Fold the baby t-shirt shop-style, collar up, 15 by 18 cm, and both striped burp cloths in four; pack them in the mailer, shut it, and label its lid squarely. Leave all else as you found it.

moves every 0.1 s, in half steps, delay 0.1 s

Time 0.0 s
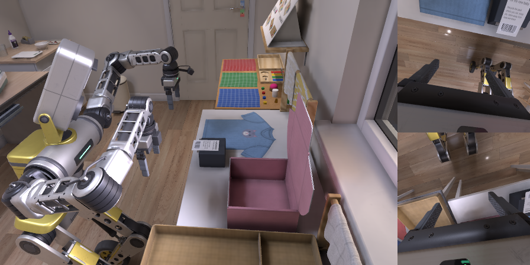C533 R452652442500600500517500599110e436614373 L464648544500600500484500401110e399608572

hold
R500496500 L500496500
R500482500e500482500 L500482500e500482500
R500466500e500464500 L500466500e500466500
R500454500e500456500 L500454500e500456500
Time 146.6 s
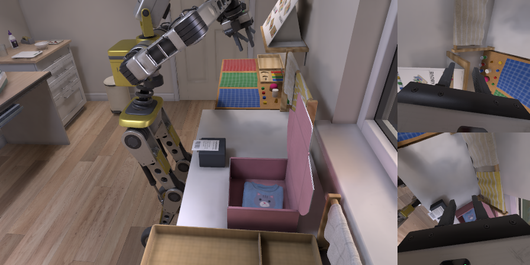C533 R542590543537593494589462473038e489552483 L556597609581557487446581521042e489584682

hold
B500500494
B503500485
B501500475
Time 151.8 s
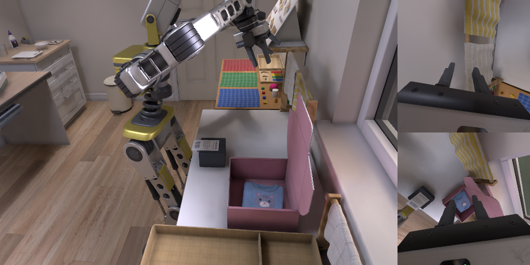C533 R553590497536593488583462459038e492552446 L577597561578557475449581529042e522584643

B510501557
B509501550
L502500499 B508500543
L501500497 B507500534
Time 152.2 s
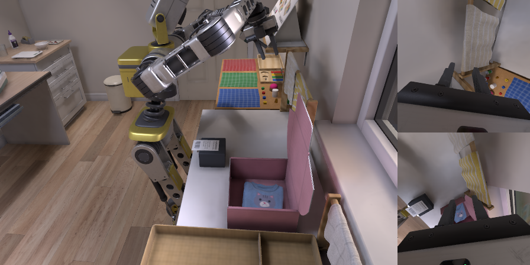C533 R563590516538593494589462475038e512552455 L575597583581557489445581519042e506584654

R500500496 B505500526
B503500517
L499500498500502500500 B501500508
hold
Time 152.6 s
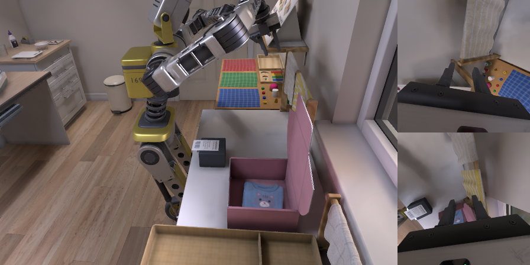C533 R567590526538592498591462482038e521552460 L573597593582557496444581514042e498584658

hold
hold
hold
R506500504 L500502500499500498500
R514500506500500500503 L503506501
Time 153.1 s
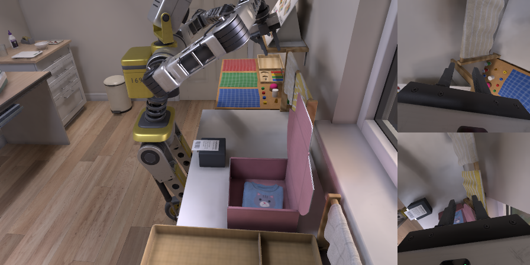C533 R567590525538592498591462482038e521552461 L573597593582557495444581515042e498584658

R524502512498498501500 L504510503498500496500
R532502515 L506512504496500493500
R536504518498498501500 L509514504495500494500
R539506521499498503500 L511516504494500492500
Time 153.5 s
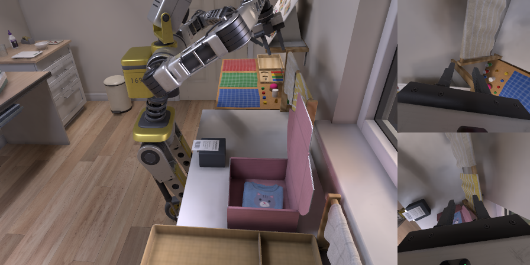C533 R571590528537593497591463483041e523553464 L574599593584555495447583514042e497586659

R541510520499498503500 L513518504496500491500
R538512519498498501500 L516516505496500491500
R534512519498498501500 L517516503496500491500
R531512518498498501503 L519518502496500491500
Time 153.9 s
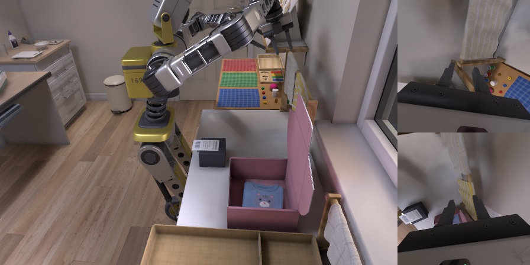C533 R581592532535593497592464485041e526556474 L578603594587548492453588510042e494589660

R531512518498496501500 L519518502494500492500
R529514517 L519518502495500494503
R526516516498498501500 L521518503496502493500
R525518514498498501500 L523518502496502491500
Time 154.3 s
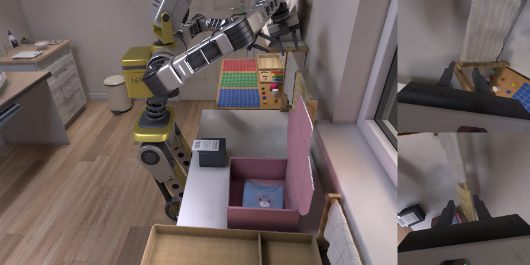C533 R588595536535594496593465488044e528559482 L582607595590543490458590506042e494591661

R523522515499498503500 L523518502495500489500
R520524517 L527518500496500488500
R517528516501500502500 L530518501499500489500
R515534513501500502500 L531518500499500489500
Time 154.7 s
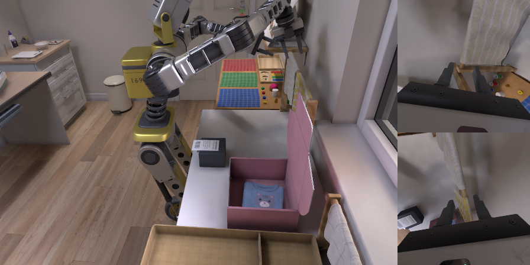C533 R592599539533594496594467489044e529562487 L587610595593536489464593504045e495593660

R514534511501500502500 L532516497499500489500
R512532510499500503500 L529514499499500489500
R508524507 L522510500498500492500
R504516504 L515508499500500496500
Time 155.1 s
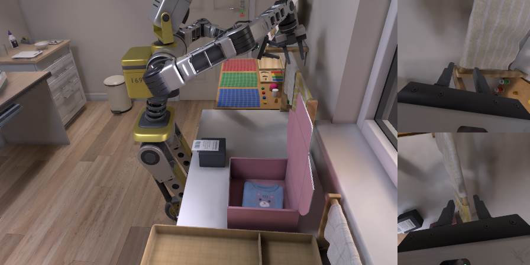C533 R595607542531595496594469489044e531567491 L594614595595528489473596503045e499596658

R501508502
hold
hold
hold
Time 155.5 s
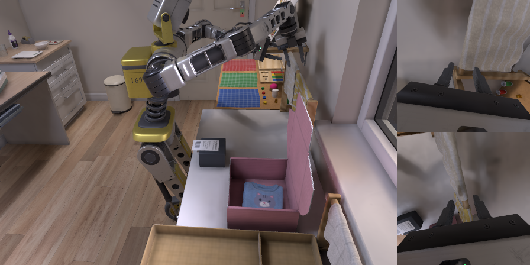C533 R596609542531595496594469489044e531568492 L596615595596526489474596504045e499597658

R500502500 L503500501
R503504501501500502500 L506500499499500498500
R503508501 L509502500
R503512501 L511504499
R504514498 L514502497
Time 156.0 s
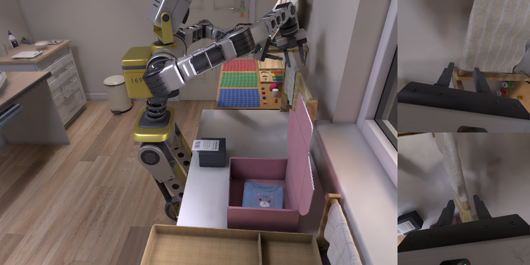C533 R596610543530595496595469489044e531568492 L597615595596526489475597503045e500597658

R505516497 L517504498
R506516499 L515504499
R506516499 L515504499
R504516500 L515504499
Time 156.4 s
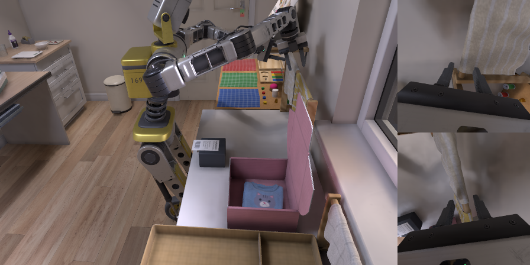C533 R597614542530595496595470489044e532570492 L601616594596526489475597503045e502598657

R504516500 L515504499
R504514500502500499500 L514504497
R504512500 L513504498e509494496
R504508498 L508502498
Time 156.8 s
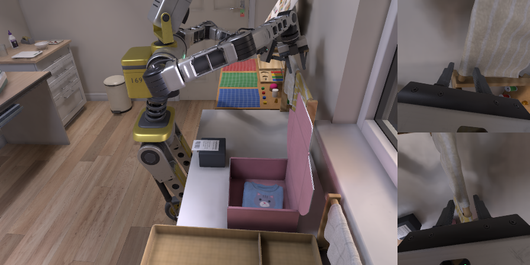C533 R598617542531595497594469489044e532572491 L604617594596526489475597503045e505598655

R502506499 L506500499
hold
hold
L500500500
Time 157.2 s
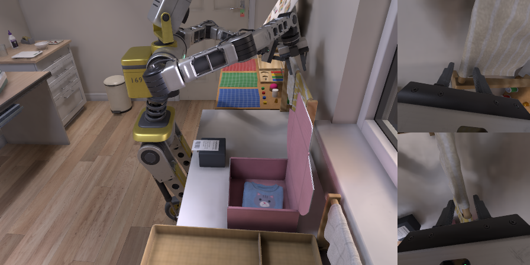C533 R598618542531595497594469489044e533573491 L605617594596526489475597503045e506597655

hold
hold
R500500500500500500497 L500500500500500500497
hold
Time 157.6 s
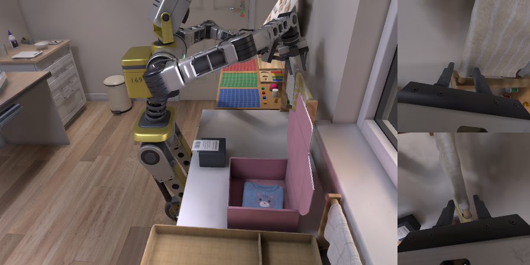C533 R598618542531595497594469489041e533573491 L605617594596526489475597503042e506597655

R500500500500500500497 L500500500500500500497
hold
R500500500500500500497 L500500500500500500497
hold
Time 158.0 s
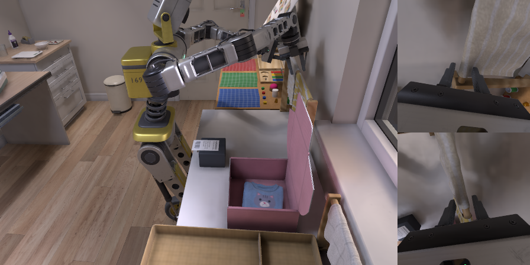C533 R598618542531595497594469489035e533573491 L605617594596526489475597503036e506597655

R500500500500500500497 L500500500500500500497
hold
R500500500500500500497 L500500500500500500497
hold
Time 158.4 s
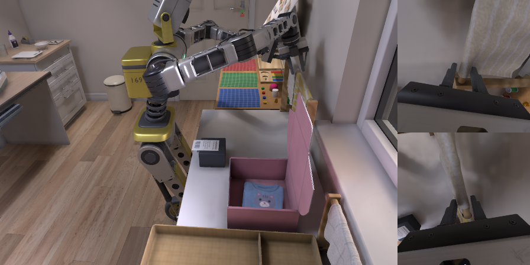C533 R598618542531595497594469489029e533573491 L605617594596526489475597503030e506597655

R500500500500500500497 L500500500500500500497
hold
R500500500500500500497 L500500500500500500497
hold
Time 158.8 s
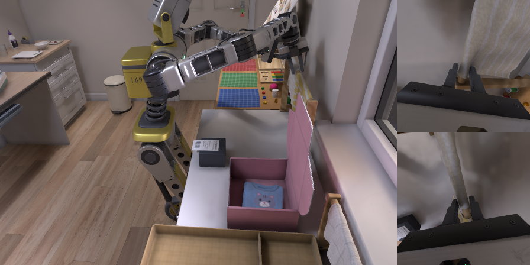C533 R598618542531595497594469489023e533573491 L605617594596526489474597503024e506597655

R500500500500500500497 L500498500500500500497
hold
R500500500500500500497 L500496500499500498497
hold
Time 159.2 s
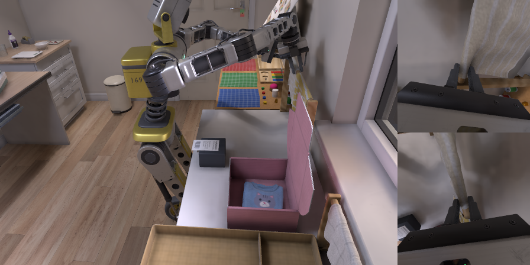C533 R598618542531595497595469489020e533573491 L605618594596526489474596503021e506597655

L500496500499500498497
hold
hold
hold
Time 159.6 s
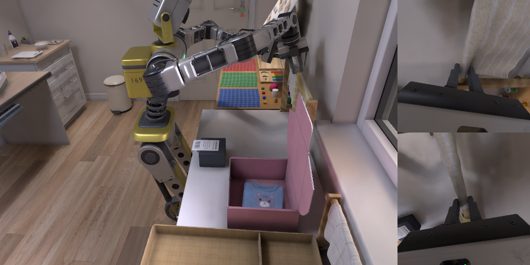C533 R598618542530595497595469489020e533573491 L605618594596526489474597502021e506598655

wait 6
L500494500
L500492500
hold
hold
hold
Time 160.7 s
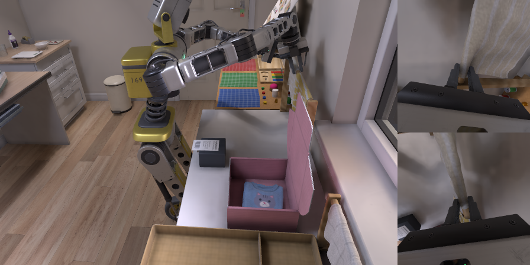C533 R598618542530595497595470489020e533573491 L605618594596526489474596502021e506597655

R500498500 L497492499
hold
R498496501 L496494500
hold
L496494500
R498494501 L494494501
hold
R498492501 L494494501
L493494499
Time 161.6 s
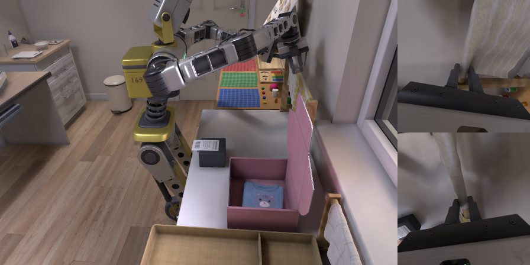C533 R598618542530595497595470489020e533572491 L605618594596526488474597502021e505597655

R498492501 L491492500
R496490502
hold
R498492501500500500497 L496494500501500497497
